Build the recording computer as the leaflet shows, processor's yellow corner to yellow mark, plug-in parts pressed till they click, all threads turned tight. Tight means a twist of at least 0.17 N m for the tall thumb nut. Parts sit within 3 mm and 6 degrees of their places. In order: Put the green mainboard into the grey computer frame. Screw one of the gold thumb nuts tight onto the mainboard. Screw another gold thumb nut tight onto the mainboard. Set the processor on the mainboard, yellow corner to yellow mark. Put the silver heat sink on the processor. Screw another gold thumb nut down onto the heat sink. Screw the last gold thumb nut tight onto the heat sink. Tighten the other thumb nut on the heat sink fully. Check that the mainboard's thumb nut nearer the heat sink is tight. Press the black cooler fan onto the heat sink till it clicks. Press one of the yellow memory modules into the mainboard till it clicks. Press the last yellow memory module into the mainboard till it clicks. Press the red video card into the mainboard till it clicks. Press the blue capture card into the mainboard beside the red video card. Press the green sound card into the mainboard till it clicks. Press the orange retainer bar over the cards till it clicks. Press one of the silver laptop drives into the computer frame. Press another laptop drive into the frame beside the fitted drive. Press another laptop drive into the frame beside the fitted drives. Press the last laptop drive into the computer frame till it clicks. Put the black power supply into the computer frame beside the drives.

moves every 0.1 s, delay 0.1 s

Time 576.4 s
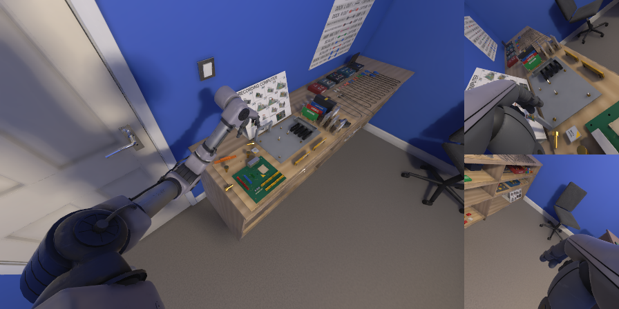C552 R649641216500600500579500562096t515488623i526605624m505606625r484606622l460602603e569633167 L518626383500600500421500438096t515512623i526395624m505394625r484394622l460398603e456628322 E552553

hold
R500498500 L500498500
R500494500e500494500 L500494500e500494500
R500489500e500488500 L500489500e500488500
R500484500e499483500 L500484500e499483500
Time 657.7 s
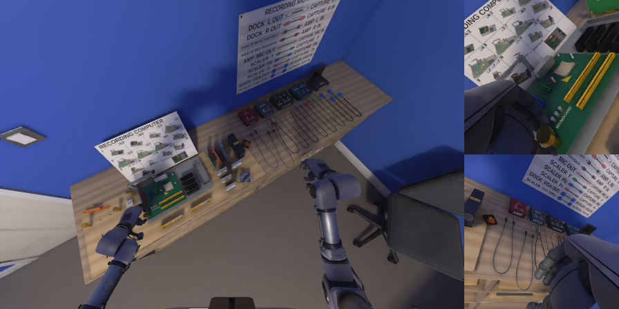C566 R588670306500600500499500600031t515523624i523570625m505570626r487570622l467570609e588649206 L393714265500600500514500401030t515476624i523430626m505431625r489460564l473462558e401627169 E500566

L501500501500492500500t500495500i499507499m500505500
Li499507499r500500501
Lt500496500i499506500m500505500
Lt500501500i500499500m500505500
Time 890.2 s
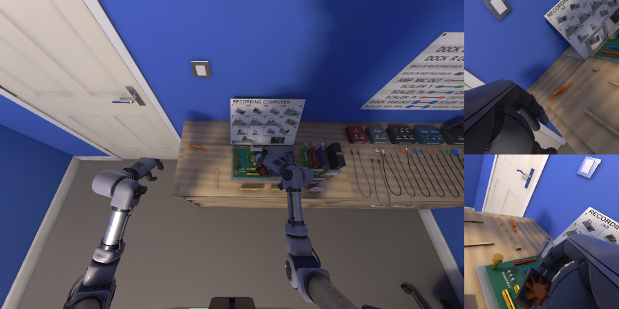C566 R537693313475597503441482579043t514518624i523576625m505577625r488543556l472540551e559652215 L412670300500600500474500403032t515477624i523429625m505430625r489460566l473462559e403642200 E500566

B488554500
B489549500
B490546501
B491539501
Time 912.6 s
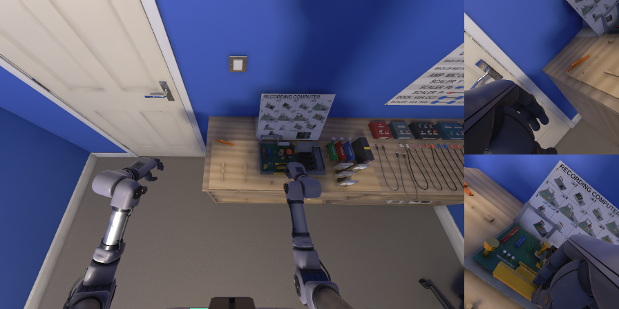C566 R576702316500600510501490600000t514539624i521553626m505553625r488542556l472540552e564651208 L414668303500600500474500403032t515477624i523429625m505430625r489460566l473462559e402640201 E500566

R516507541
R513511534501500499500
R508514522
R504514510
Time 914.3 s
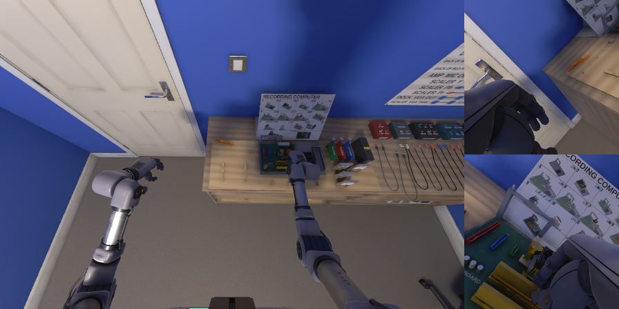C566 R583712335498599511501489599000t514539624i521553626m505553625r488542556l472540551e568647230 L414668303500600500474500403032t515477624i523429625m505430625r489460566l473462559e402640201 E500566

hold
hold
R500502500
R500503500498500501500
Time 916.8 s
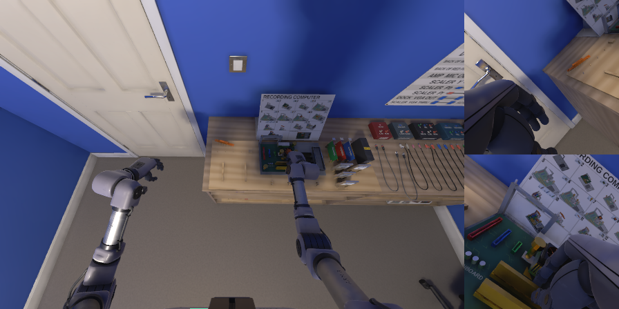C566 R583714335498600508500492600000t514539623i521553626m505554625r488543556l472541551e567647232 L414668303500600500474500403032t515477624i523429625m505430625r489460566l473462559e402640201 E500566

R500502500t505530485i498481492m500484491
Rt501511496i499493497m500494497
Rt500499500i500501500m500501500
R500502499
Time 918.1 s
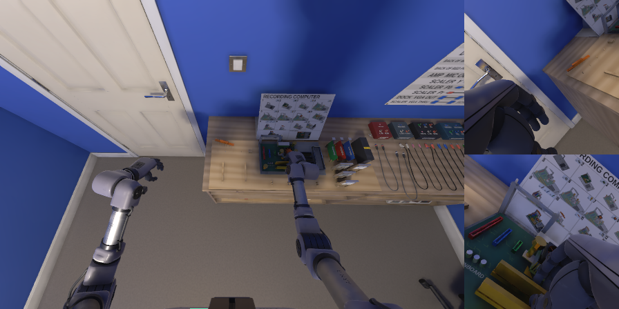C566 R583715335499600507500493600011t515534624i522561626m505557624r489540563l473537557e567647232 L414668303500600500474500403032t515477624i523429625m505430625r489460566l473462559e402640201 E500566

R500471503m500507502l500500501
R501466501r500500501
R501471500t500501500m500497500
R500480500m500495499
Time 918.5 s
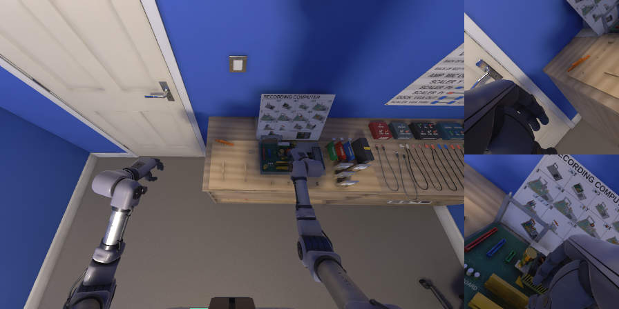C566 R583706336499600507500493600015t515533625i522560625m505566626r489540565l473537559e568647229 L414668303500600500474500403032t515477624i523429625m505430625r489460566l473462559e402640201 E500566

R500490500m500495499
R500497500
hold
hold
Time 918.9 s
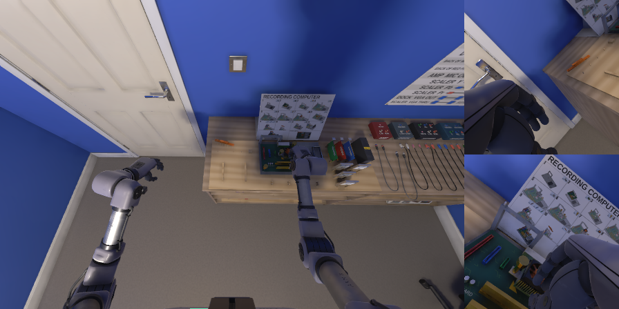C566 R583699335499600507500493600012t515533625i522560625m505561625r489540566l473537559e569647229 L414668303500600500474500403032t515477624i523429625m505430625r489460566l473462559e402640201 E500566

hold
B500495503
B499487509
B499477516
B498467522
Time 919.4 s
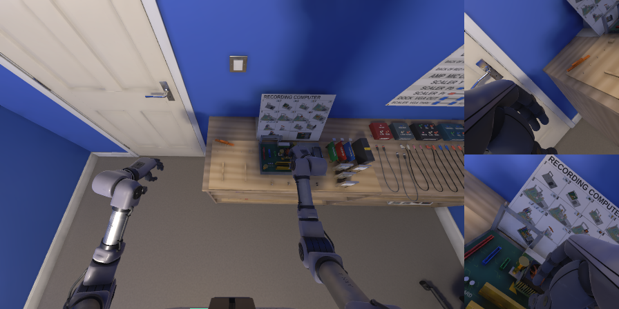C566 R583699336498600507500493600012t515533625i522560625m505561625r489540566l473537559e570647229 L415668302500600500475500403032t515477624i523429625m505430625r489460566l473462559e403640201 E500566

B498458527
B498451532
B498445537
B498440541
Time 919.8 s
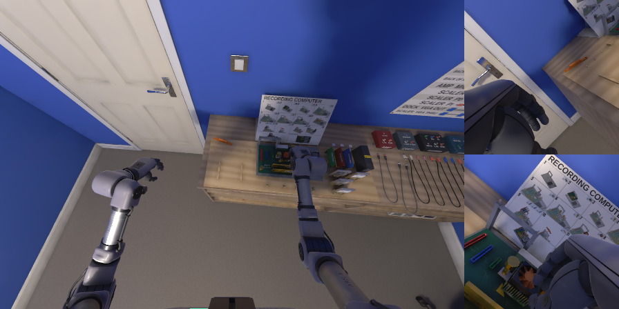C566 R585703335499600507500493600012t515533625i522560625m505561625r489540566l473537559e571651229 L416672302500600500475500403032t515477624i523429625m505430625r489460566l473462559e404644200 E500566

B499435544
B499430547
B499428548
B498428548
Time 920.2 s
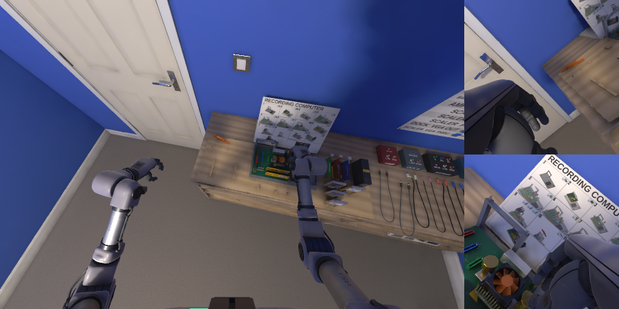C566 R584705337499600507501493600012t515533625i522560625m505561625r489540566l473537559e573654232 L415675305500600500474500403032t515477624i523429625m505430625r489460566l473462559e406646201 E500566

B498429548
B498432545
B499436543
B499441540
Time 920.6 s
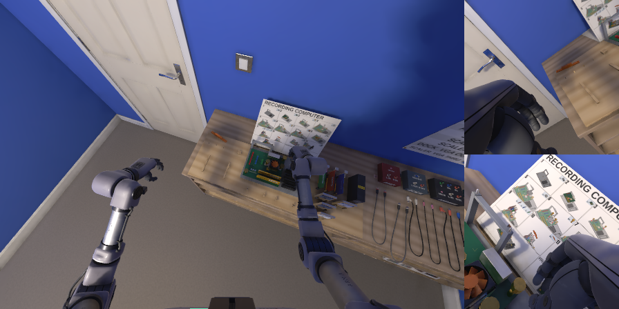C566 R583703333499600507499493600012t515533625i522560625m505561625r489540566l473537559e570651227 L415673298500600500475500403032t515477624i523429625m505430625r489460566l473462559e403644197 E500566

B499447536
B498456530
B498464525
B498472519
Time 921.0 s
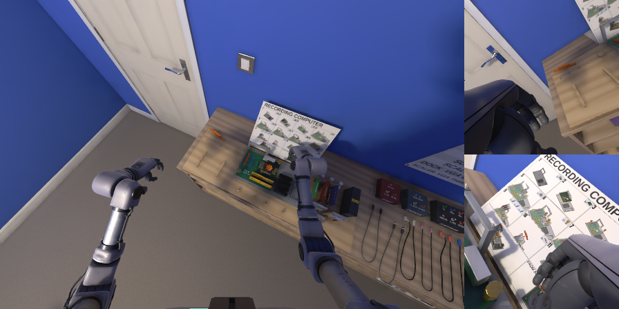C566 R587701336499600507500493600012t515533625i522560625m505561625r489540566l473537559e574650229 L419671302500600500475500403032t515477624i523429625m505430625r489460566l473462559e406643200 E500566

B499480513
B500491506
hold
hold
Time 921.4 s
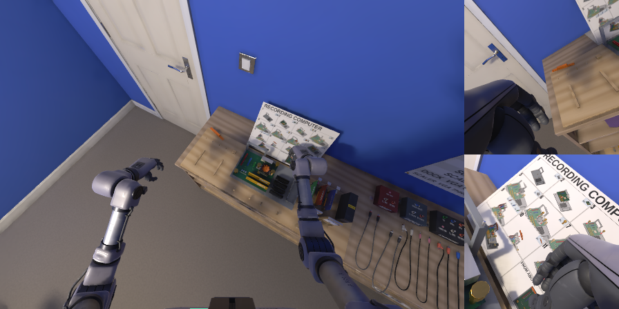C566 R585701336499600507500493600012t515533625i522560625m505561625r489540566l473537559e571649230 L416670303500600500474500403032t515477624i523429625m505430625r489460566l473462559e403642201 E500566

hold
hold
hold
R506500493500496500500t500497500i500503500m500502500
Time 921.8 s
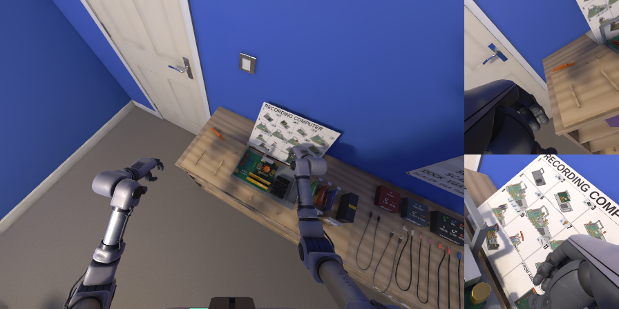C566 R585701336498600507500493600012t515533625i522560625m505561625r489540566l473537559e571649229 L416670303500600500474500403032t515477624i523429625m505430625r489460566l473462559e403642202 E500566

R513499485500491500500t500494500i501506500m500506500
R522498475501485500500
R527497468501480500500
R531497462501477501500
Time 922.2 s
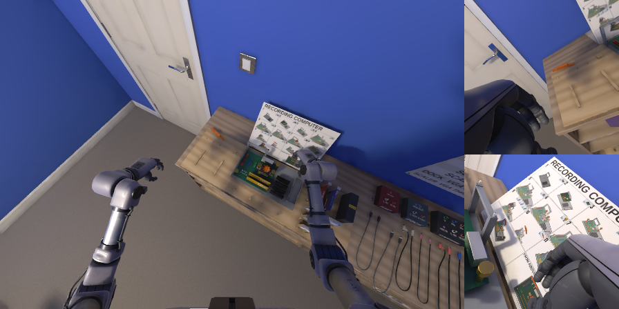C566 R589701330498600507488493599022t515529625i522565625m505565625r489540566l473537559e579649224 L416670303500600500474500403032t515477624i523429625m505430625r489460566l473462559e403642202 E500566

R533497460501476501500
R534497459501475501500
R534496459501475501500
R534496460501475501500
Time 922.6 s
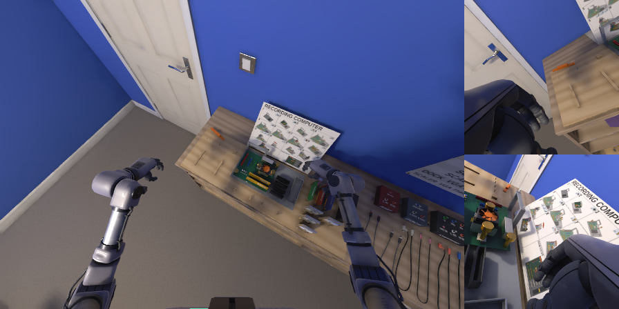C566 R604699312495600508452491587024t515528625i522566625m505567625r489540566l473537559e603641211 L416670303500600500474500403032t515477624i523429625m505430625r489460566l473462559e403642202 E500566

R534497459501475501500
R535497459501475501500
R533497461501476501500
R529500466501478501500
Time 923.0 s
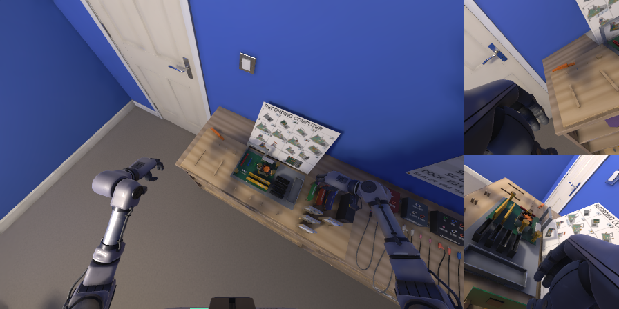C566 R618698295492599507424489565024t515528625i522566625m505567625r489540566l473537559e622625205 L416670303500600500474500403032t515477624i523429625m505430625r489460566l473462559e403642202 E500566

R523505472500483501500
R513510484500490501500
R506512493499496501500
R501508499
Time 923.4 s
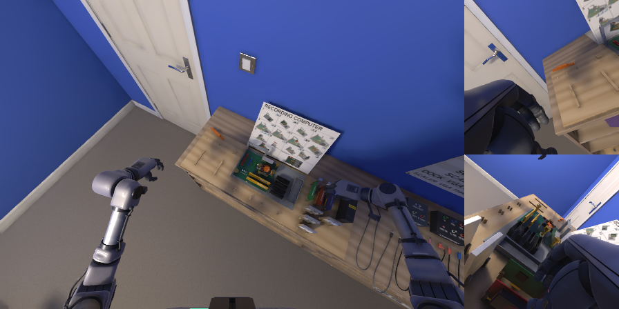C566 R626701285490599507413488547024t515528625i522566625m505567625r489540566l473537559e626620207 L416670303500600500474500403032t515477624i523429625m505430625r489460566l473462559e403642202 E500566

hold
R501500500
hold
R500501500
R500508500500500499500
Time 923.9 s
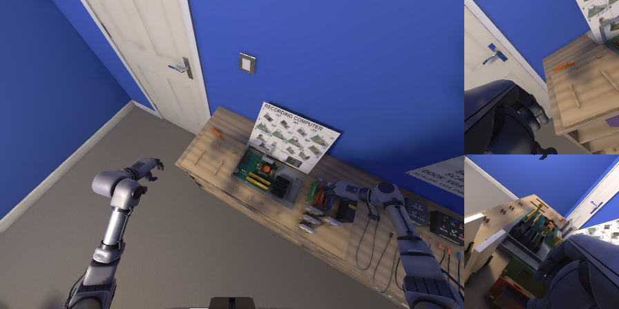C566 R626702285489599506413488547024t515528625i522566625m505567625r489540566l473537559e625622208 L416670303500600500474500403032t515477624i523429625m505430625r489460566l473462559e403642202 E500566

R499515500500501499500
R498518500
R499518500
R500516501
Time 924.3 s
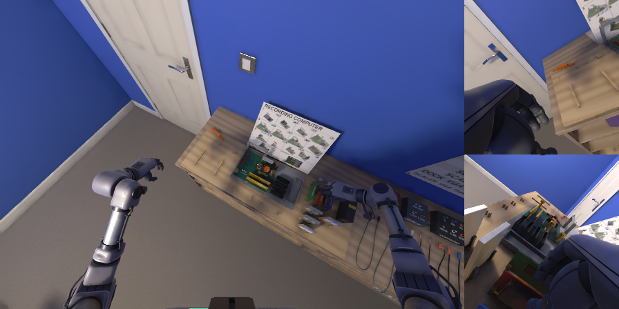C566 R626708285490599506413488548024t515528625i522566625m505567625r489540566l473537559e622625210 L416670303500600500474500403032t515477624i523429625m505430625r489460566l473462559e403642202 E500566

R500513500
R500507500
hold
hold
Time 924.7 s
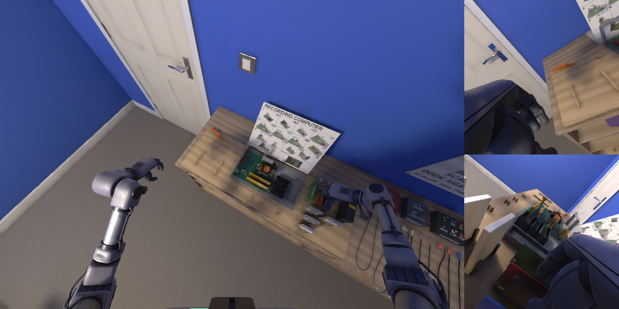C566 R626713285490599506413488548024t515528625i522566625m505567625r489540566l473537559e618628213 L416670303500600500474500403032t515477624i523429625m505430625r489460566l473462559e403642202 E500566

R500500500t500503500i500499500m500499500
Rt500506500i500496500m500495500
Rt500506500
Rt500505500i500496500m500495500
Rt500505500i500496500m500495500
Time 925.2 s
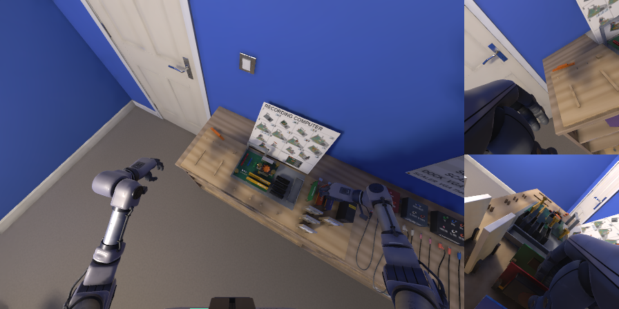C566 R626713285490599506413489548016t515532625i522563625m505563625r489540566l473537559e618628213 L416670303500600500474500403032t515477624i523429625m505430625r489460566l473462559e403642202 E500566

Rt500505500i500496500m500495500
Rt500500499i500495500m500499500
Rt500503499i500499500m500499499
Rt502520493i499493497m500492496r500500499l500500499
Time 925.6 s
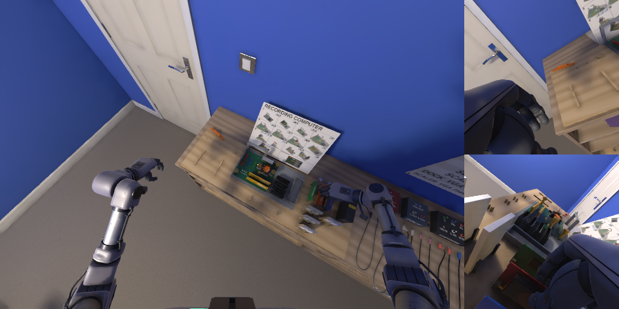C566 R626712285490599506413489548011t515534625i522559626m505560626r489540566l473537559e618628213 L416670303500600500474500403032t515477624i523429625m505430625r489460566l473462559e403642202 E500566

Rt504535484i499485493m500484492r500500497l500500498
Rt506543475i498479490m500479488l500500497
Rt507541476r500500497
Rr500500497l500500498
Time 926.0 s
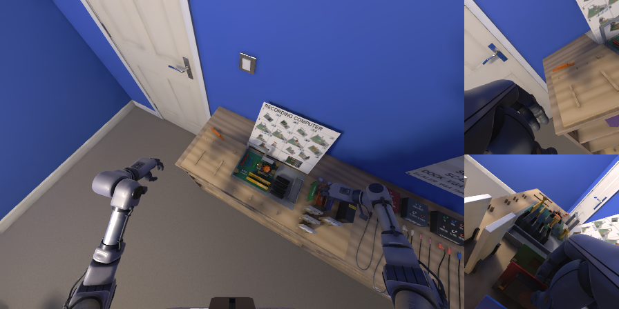C566 R626713285490599506413489548006t514538624i522559625m505559625r489540563l473537557e618628213 L416670303500600500474500403032t515477624i523429625m505430625r489460566l473462559e403642202 E500566

Ri498478490l500500498
Rr500500497l500500498
R500498500
R500490500r500501497l500501498
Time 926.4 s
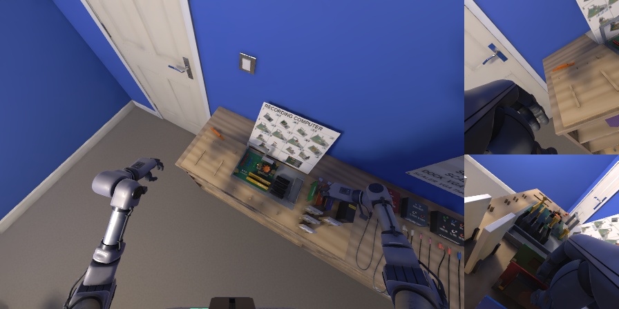C566 R626713285490599506413489548006t514538624i522559625m505559625r489540560l473537555e618628213 L416670303500600500474500403032t515477624i523429625m505430625r489460566l473462559e403642202 E500566

R500479500
R500465501
R498456502m500478488r500501499l500501498
R491455505500500500500
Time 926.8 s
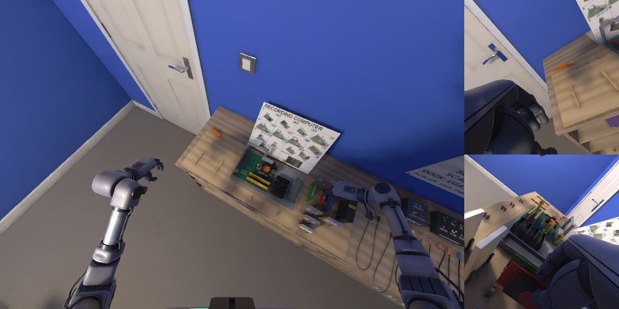C566 R626702286491599506413489548006t514538624i522559625m505559625r488541557l473538553e623623208 L416670303500600500474500403032t515477624i523429625m505430625r489460566l473462559e403642202 E500566

R483463509
R472473515r500501499l500501499
R464480519
R456487524500500500500
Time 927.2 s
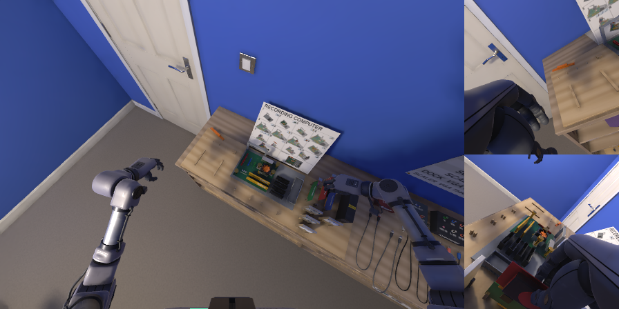C566 R617688290491599505413490548006t514538624i522559625m505559625r488542556l472540551e631613204 L416670303500600500474500403032t515477624i523429625m505430625r489460566l473462559e403642202 E500566

R453492525
R451494527
R451494527500499500500
R450494527
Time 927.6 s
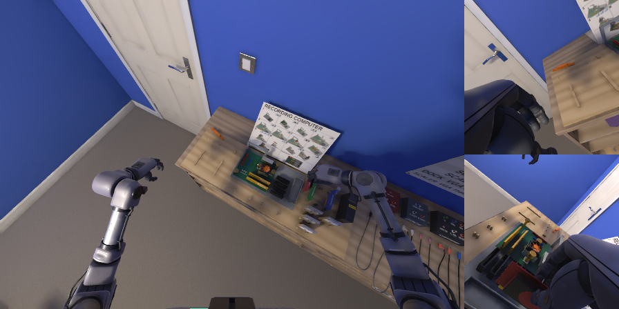C566 R597684301491599505413490548006t514538624i522559625m505559625r488543556l472540550e621626208 L416670303500600500474500403032t515477624i523429625m505430625r489460566l473462559e403642202 E500566

R451494527
R451494526500500499500
R451493527
R450493527
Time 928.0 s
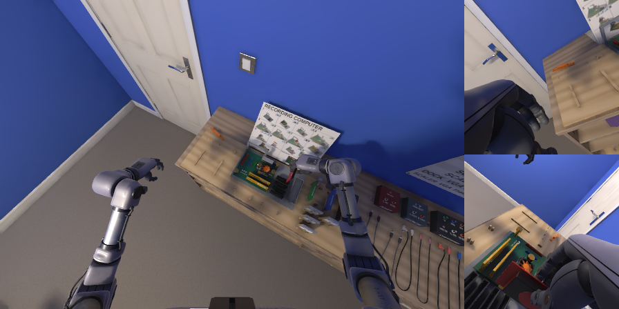C566 R576682312492600505413491548006t514538624i522559625m505559625r488543556l472540550e600641219 L416670303500600500474500403032t515477624i523429625m505430625r489460566l473462559e404642202 E500566

R452494526499499499500
R451494526
R451494527
R452494526
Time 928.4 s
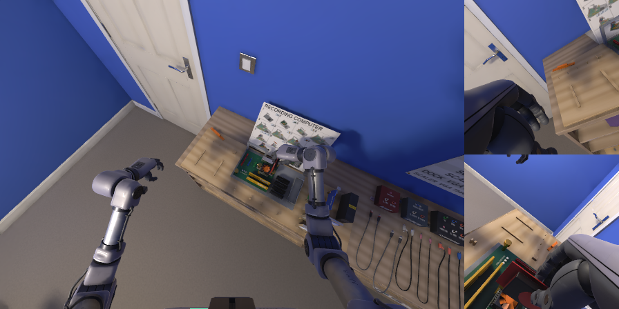C566 R556680323492600504412492547006t514538624i522559625m505559625r488543556l472540550e575647232 L416670303500600500474500403032t515477624i523429625m505430625r489460566l473462559e404642202 E500566

R451494526500500499500
R452495526
R454497525t508539477
R461505521
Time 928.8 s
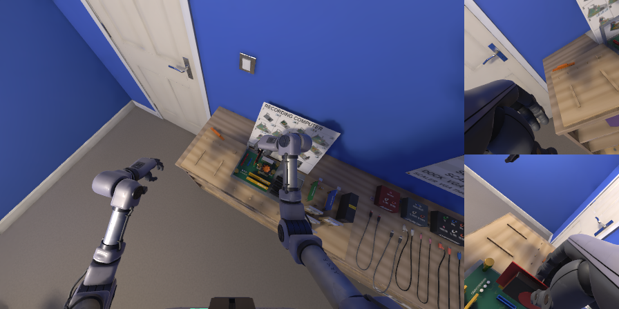C566 R538678332493600503412492547006t514538624i522559625m505559625r488543556l472540550e554645244 L416670303500600500474500403032t515477624i523429625m505430625r489460566l473462559e404642202 E500566

R468514517
R477525512500499499500
R484534509
R492541505501500500500
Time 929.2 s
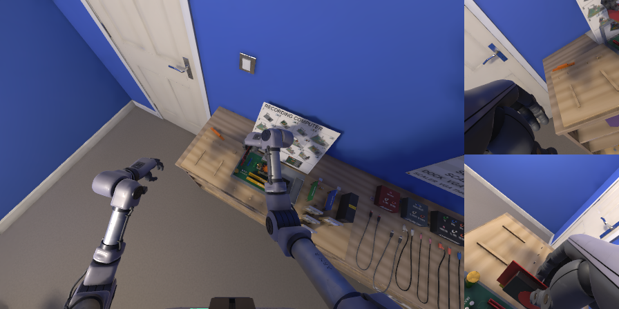C566 R523685340494600502411494546006t515538624i522559625m505559625r488543556l472540550e543640250 L416670303500600500474500403032t515477624i523429625m505430625r489460566l473462559e403642202 E500566

R498544501
R501535500
R501523500
R502511500
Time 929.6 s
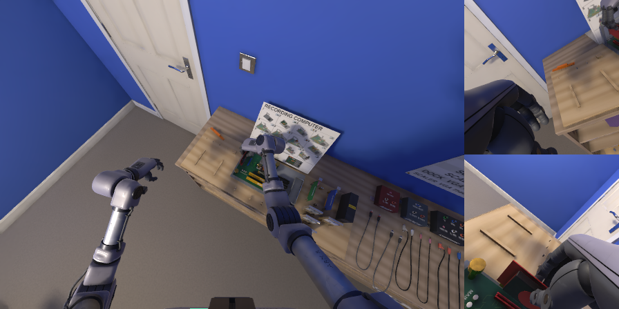C566 R521701341494600503411493546006t515538624i522559625m505558625r488543556l472540550e543638253 L416670303500600500474500403032t515477624i523429625m505430625r489460566l473462559e403642202 E500566

hold
hold
hold
R501500501
R502502503500499500500
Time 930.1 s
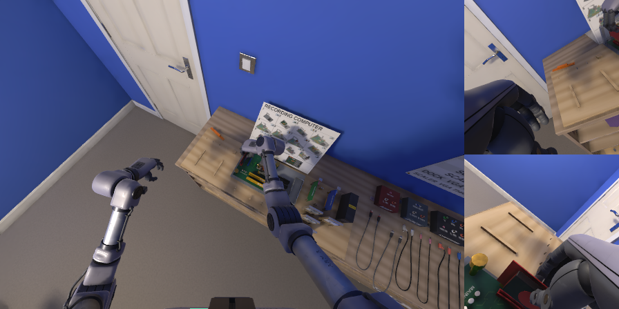C566 R521703341494600503412493546006t515538624i522559625m505558625r488543556l472540550e544638253 L416670303500600500474500403032t515477624i523429625m505430625r489460566l473462559e403642202 E500566

R503502504501498500500
R503502504
R503503504501499500500
R502502504501499500500
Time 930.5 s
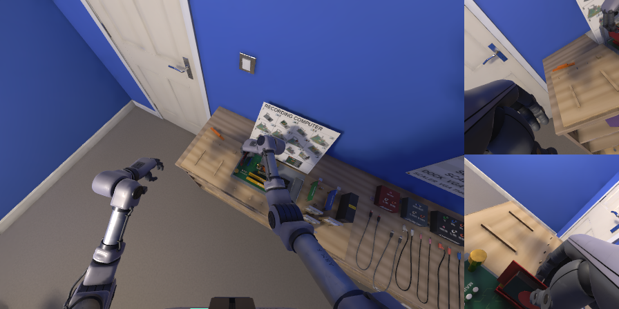C566 R522704342494600504411493545006t515538624i522559625m505558625r488543556l472540550e545637255 L416670303500600500474500403032t515477624i523429625m505430625r489460566l473462559e403642202 E500566

R501501502
R500502500
R500504499
R500504500
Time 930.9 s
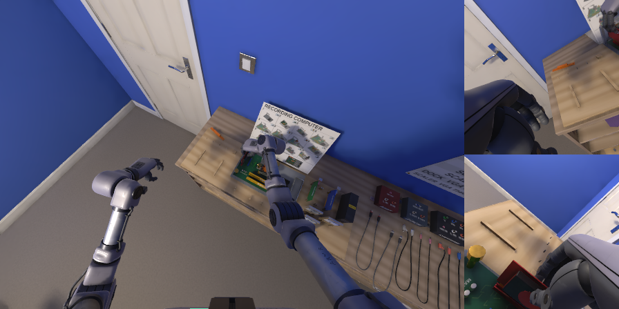C566 R523705343494600505410492544006t515538624i522559625m505558625r488543556l472540550e546636256 L416670303500600500474500403032t515477624i523429625m505430625r489460566l473462559e403642202 E500566

R500504500
R500503501
hold
hold
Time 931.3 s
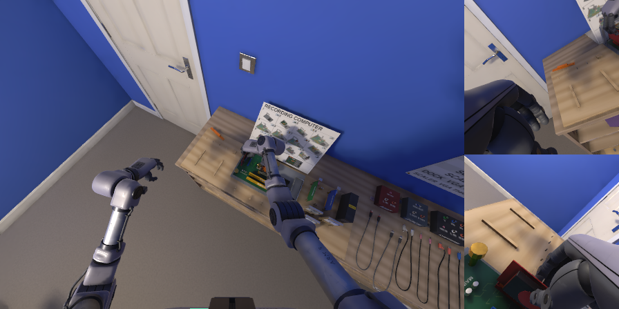C566 R523707343494600505410492544006t515538624i522559625m505558625r488543556l472540550e546636257 L416670303500600500474500403032t515477624i523429625m505430625r489460566l473462559e403642202 E500566

R500499500
hold
Rt506539478i498477489
R500501500500500499500
R500503499
R500505499501500499500
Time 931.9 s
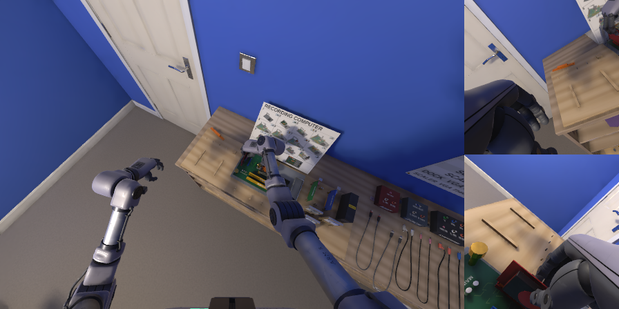C566 R523707343494600505410492544006t515538624i522559625m505558625r488543556l472540550e546636257 L416670303500600500474500403032t515477624i523429625m505430625r489460566l473462559e403642202 E500566

R500507498
R499509497
R500511496
R500513495t506541476i498479491m500480489
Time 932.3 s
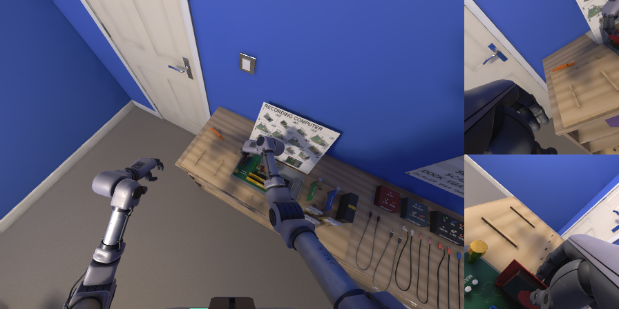C566 R523708343495600506410493544006t515538624i522559625m505558625r488543556l472540550e545636256 L416670303500600500474500403032t515477624i523429625m505430625r489460566l473462559e403642202 E500566

R500500499500500500500
hold
hold
hold
